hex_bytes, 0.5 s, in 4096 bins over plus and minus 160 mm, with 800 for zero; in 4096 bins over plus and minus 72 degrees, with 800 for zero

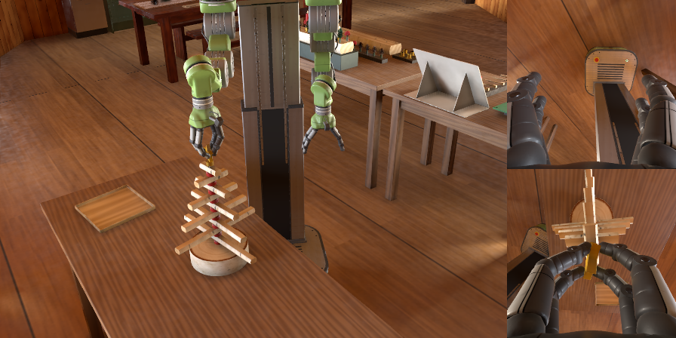R -178 721 1434, 1 100 0, -78 1 -63, 6, tips 19 -6 146, 18 16 146, -18 6 146, -18 -16 146. L 223 945 1862, 0 100 0, -100 0 -5, 126, tips 18 74 147, 18 -74 147, -18 -74 147, -18 74 147. Base. Camera 1131, -3 48 88, 100 6 0

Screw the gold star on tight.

7F88027F78008008A8FFF8037088928009728D380095C8F38006AA8BA800800800800800800000800800800800800800800800800800800800800800800
